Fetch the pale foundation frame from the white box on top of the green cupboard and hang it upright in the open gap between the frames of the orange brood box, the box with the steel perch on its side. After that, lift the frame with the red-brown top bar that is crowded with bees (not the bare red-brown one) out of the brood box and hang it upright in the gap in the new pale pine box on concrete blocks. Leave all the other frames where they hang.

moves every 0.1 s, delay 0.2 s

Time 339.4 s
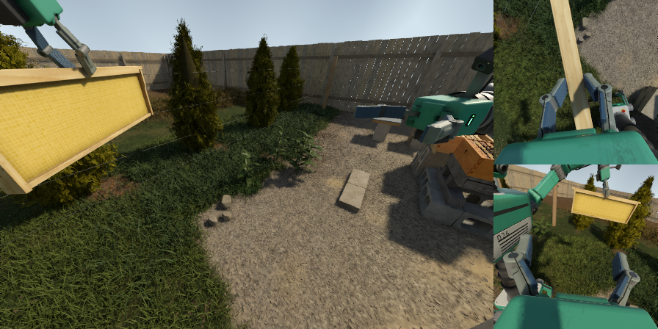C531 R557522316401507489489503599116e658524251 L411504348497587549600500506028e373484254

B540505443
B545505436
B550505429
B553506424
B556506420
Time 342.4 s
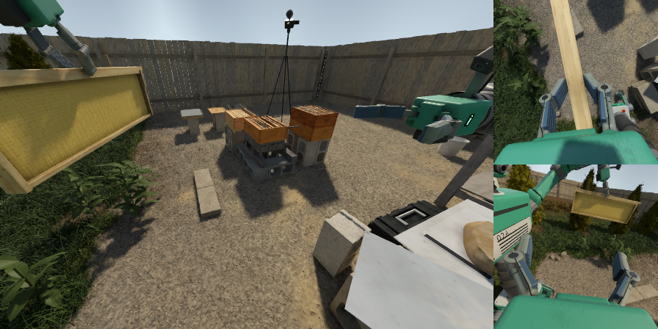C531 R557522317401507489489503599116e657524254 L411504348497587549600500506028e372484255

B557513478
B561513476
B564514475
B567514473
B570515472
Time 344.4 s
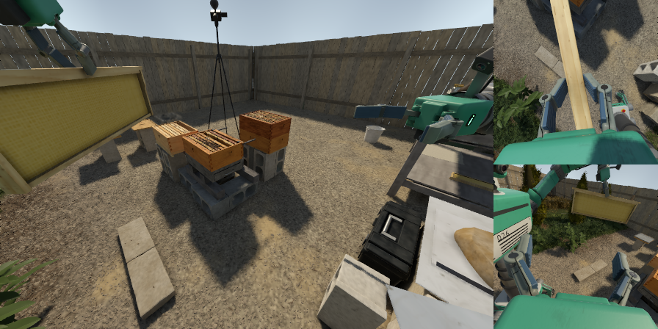C531 R557522316401507489489504599116e658524253 L411504348497587549600500506028e373483254

B546510482
B541509484
B535508486
B530507488
B524505491
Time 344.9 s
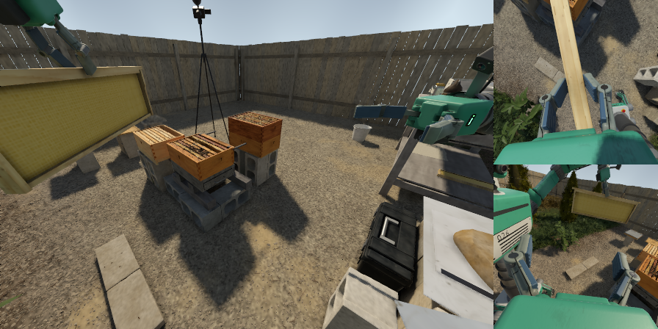C531 R557522316401507489489504599116e658524252 L411504348497587549600500506028e373483253

B518504493
B511503495
B505502498
hold
hold
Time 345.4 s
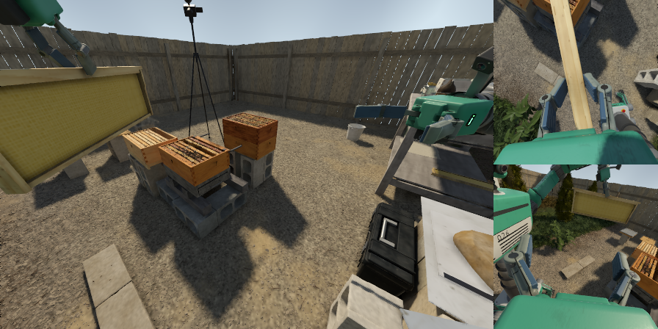C531 R557522316401507489489504599116e658524251 L411504348497587549600500506028e373483250

hold
hold
hold
hold
hold
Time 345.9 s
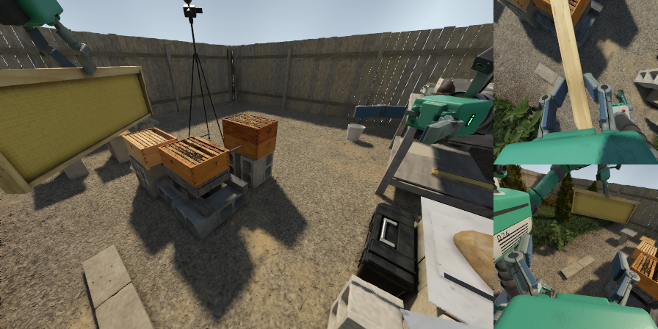C531 R557522316401507489489504599116e658524252 L411504348497587549600500506028e373483251

B502500500
B508499500
B515498500
B522498500
B529497500
B536496500
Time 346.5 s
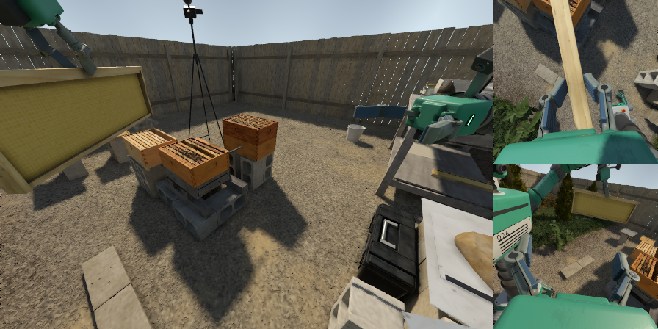C531 R557522317401507489489503599116e658524254 L411504348497587549600500506028e373484253

B542496500
B547495500
B552495500
B557494500
B562494499
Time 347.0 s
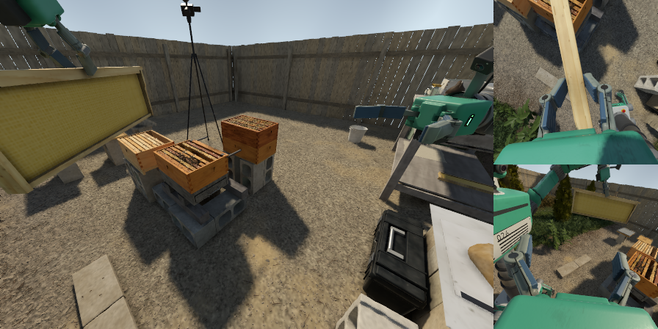C531 R557522317401507489489503599116e658524255 L411504348497587549600500506028e373483254

B567493499
B570493500
B572493500
B574492500
B576492500
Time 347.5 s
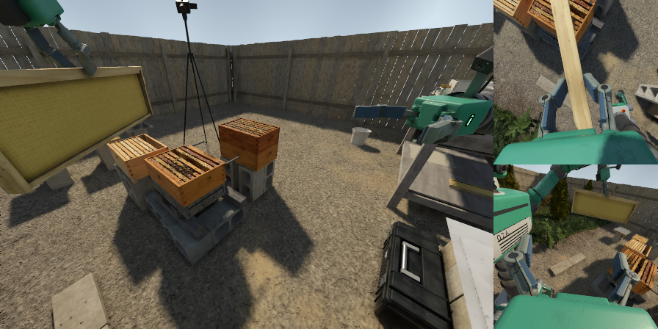C531 R557522317401507489489504599116e658524256 L411504348497587549600500506028e373483255

B577492500
B577492500
B576492500
B576493500
B574493499
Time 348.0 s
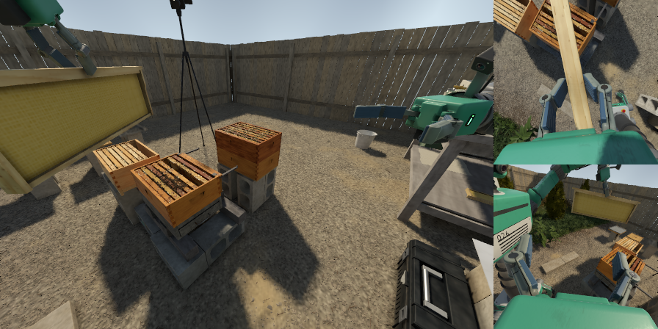C531 R557522316401507489489504599116e658524255 L411504348497587549600500506028e373483255

B572493499
B568493500
B564493500
B560493500
B556494500
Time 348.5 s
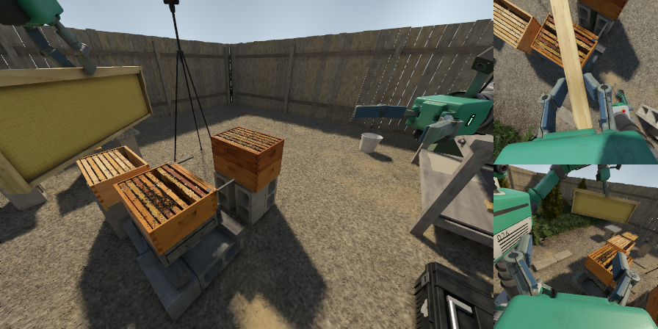C531 R557522316401507489489504599116e658524254 L411504348497587549600500506028e373483254

B551495500
B546496500
B540496500
B533497500
B527497500
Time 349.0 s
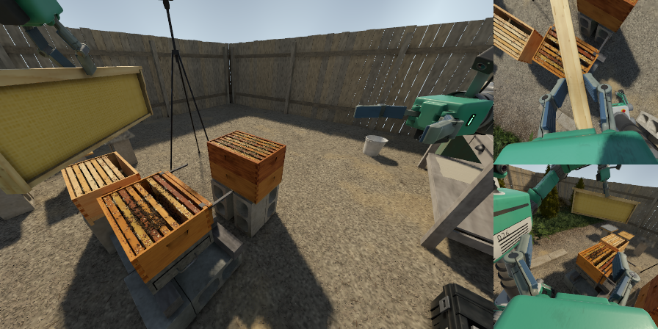C531 R557522316401507489489504599116e658524253 L411504348497587549600500506028e373483252

B520498500
B513498500
B506499500
B504497503
B507493510
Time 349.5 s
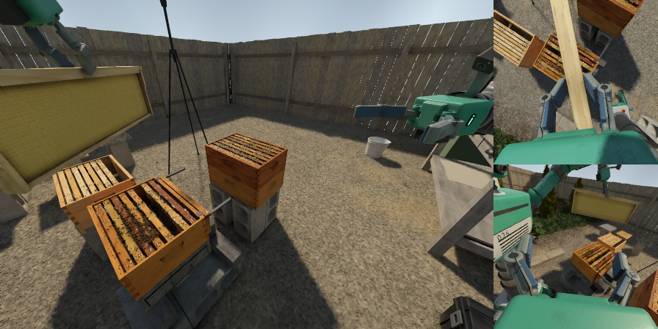C531 R557522316401507489489504599116e658524251 L411504348497587549600500506028e373483250

B513486519
B520479528
B526472536
B532466544
B537462551
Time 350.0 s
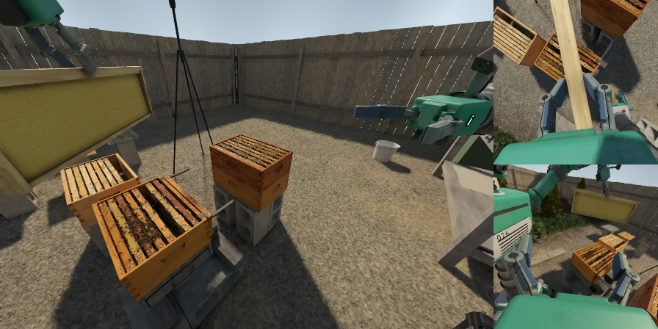C531 R557522317401507489489503599116e660524256 L411504348497587549600500506028e376483251

B541458557
B545455562
B548452567
B551451569
B552449571
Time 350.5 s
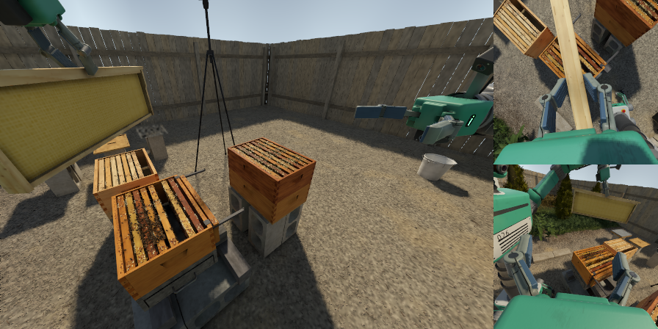C531 R557522317401507489489503599116e660524258 L412504348497587549600500506028e375483251

B553448572
B553448572
B552450570
B549452568
B546454563
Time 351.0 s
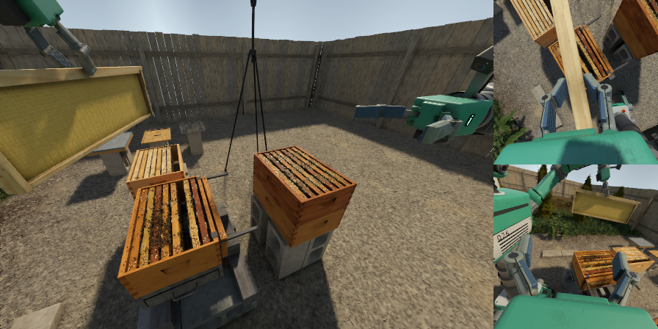C531 R557522316401507489489503599116e659524259 L411504348497587549600500506028e374483250

B542457559
B538462553
B533467546
B527472538
B521477530
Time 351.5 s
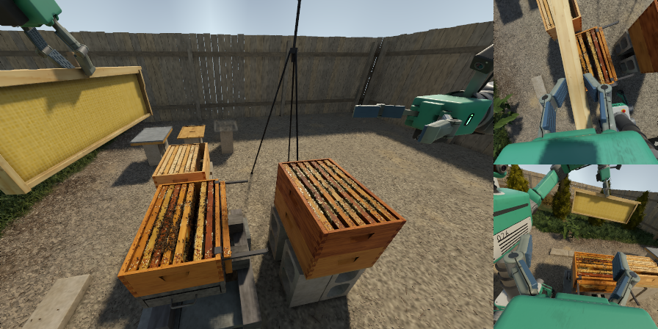C531 R556522316401507489489504599116e657523256 L411504348497587549600500506028e372484250

B515484522
B509490513
hold
hold
hold
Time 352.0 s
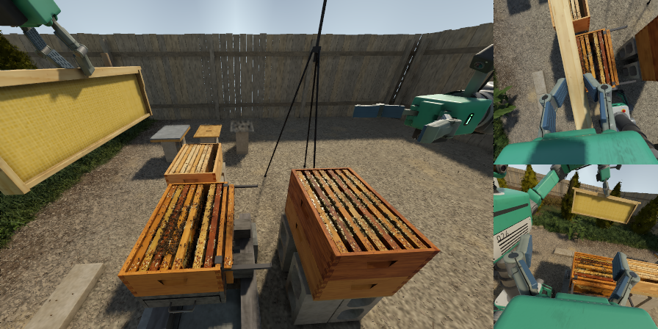C531 R556522316401507489489504599116e656523252 L410504347497587549600500506028e371484250

hold
hold
hold
hold
hold
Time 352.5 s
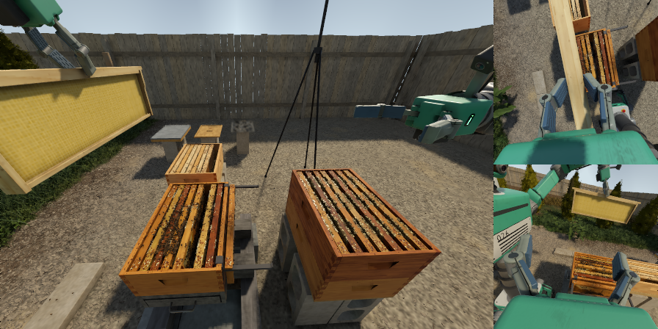C531 R557522316401507489489503599116e658524252 L411504348497587549600500506028e373483251

hold
hold
L503511503
L507525507
L511539512
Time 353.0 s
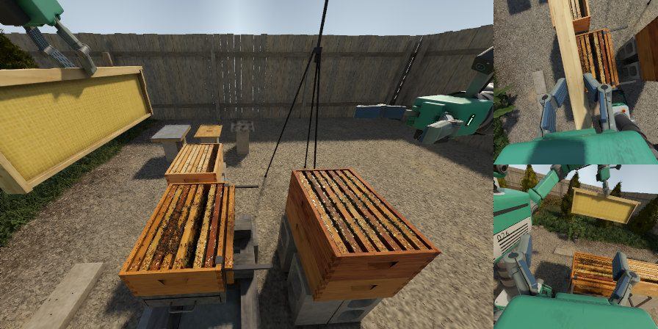C531 R557522316401507489489503599116e658524252 L412505348497587549600500506028e373484251

L513545515
L514550516
L514550515
L515550515
L515549515
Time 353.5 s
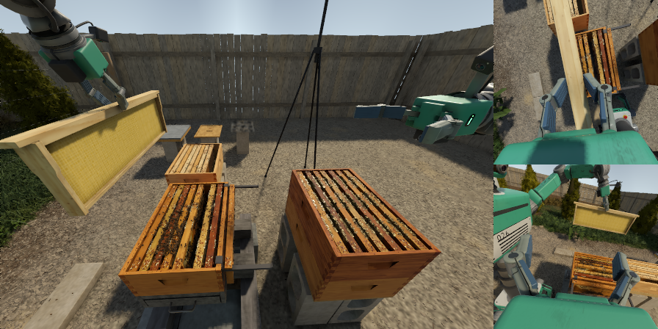C531 R557522316401507489489504599116e658524252 L419529356497587549600500506028e373488259

L515549515
L514548515
L514548515
L514549516
L514550516
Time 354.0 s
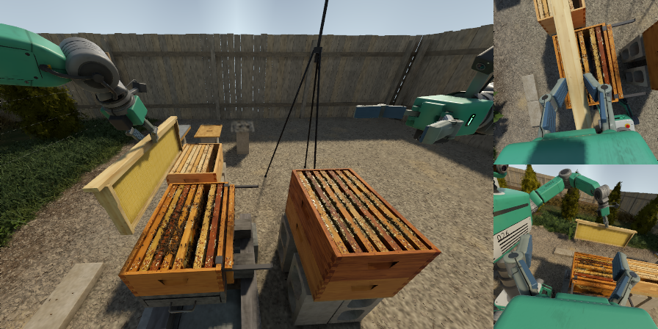C531 R557522316401507489489503599116e658524252 L426555365497587549600500506028e378494271

L514549516
L514549515
L514549516
L514549516
L514548516
